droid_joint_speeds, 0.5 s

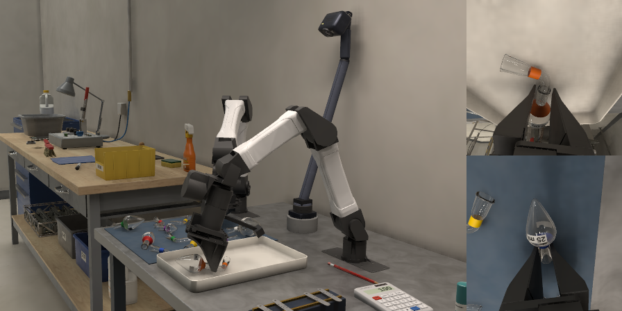R joints 47 -3 133 53 94 -47, 221 -190 866, 1 -8 -100, -100 -7 0, 18. L joints 16 21 102 37 91 -6, 441 199 870, 33 -7 -94, 36 93 6, 27. Camera 1057 1299 1331, -51 -85 -14, -85 52 1

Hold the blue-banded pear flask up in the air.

[0.00, 0.00, 0.00, 0.00, 0.00, 0.00, 0.81, 0.00, -0.10, -0.23, 0.28, 0.00, 0.00, 0.56]
